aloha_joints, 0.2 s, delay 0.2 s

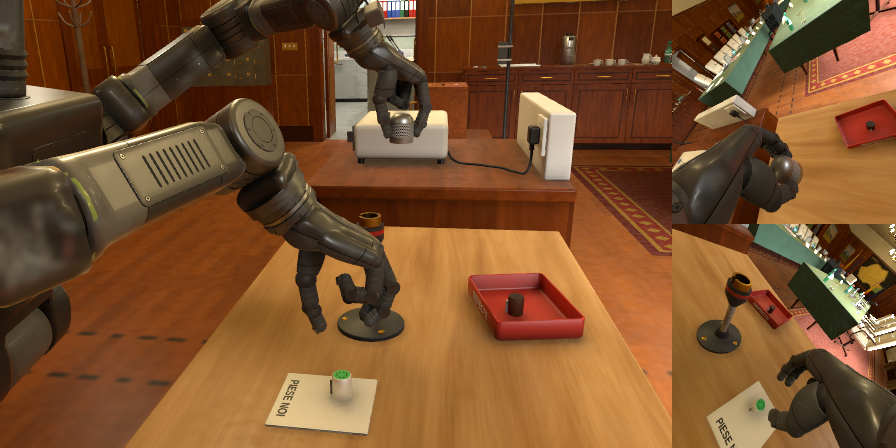R joints 108 57 -92 124 -112 69 -125, 482 -175 903, 0 0 -100, 96 29 0, 40, tips 15 19 125, 24 74 125, 7 74 125, -10 40 66, -22 39 60. L joints 137 34 -108 92 85 -84 77, 579 178 1053, 0 0 -100, -93 -36 0, 29, tips 15 -24 124, 24 -68 125, 7 -69 125, -10 -43 56, -22 -42 51. Torso joints 183. Base. Camera 486 -734 1187, -2 95 -30, 100 1 -3
[2.389, 0.590, -1.885, 1.609, 1.478, -1.469, 1.336, 0.31, 0.015, -0.024, 0.124, 0.024, -0.068, 0.125, 0.007, -0.069, 0.125, -0.010, -0.043, 0.056, -0.022, -0.042, 0.051, 1.893, 1.003, -1.598, 2.168, -1.959, 1.206, -2.187, 0.42, 0.015, 0.019, 0.125, 0.024, 0.074, 0.125, 0.007, 0.074, 0.125, -0.010, 0.040, 0.066, -0.022, 0.039, 0.060, 0.183, 0.000, 0.000, 0.000]

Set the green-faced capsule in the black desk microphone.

[2.389, 0.589, -1.886, 1.609, 1.478, -1.469, 1.336, 0.15, 0.018, -0.054, 0.113, 0.022, -0.052, 0.120, 0.006, -0.054, 0.119, -0.010, -0.042, 0.056, -0.021, -0.041, 0.052, 1.879, 1.022, -1.603, 2.189, -1.975, 1.196, -2.184, 0.42, 0.015, 0.019, 0.125, 0.024, 0.074, 0.125, 0.007, 0.074, 0.125, -0.010, 0.040, 0.066, -0.021, 0.039, 0.060, 0.183, 0.000, 0.000, 0.000]
